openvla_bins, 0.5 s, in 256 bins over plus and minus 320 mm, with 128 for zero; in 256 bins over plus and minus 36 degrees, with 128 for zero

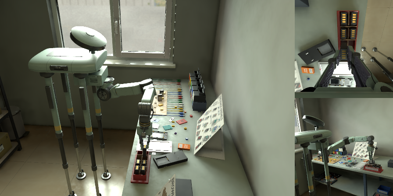R -15 277 1392, 0 89 46, -100 -4 7, 19. Base. Camera 1809, 0 -89 -46

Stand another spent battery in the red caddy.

128 144 136 128 128 128 31 128 128 128
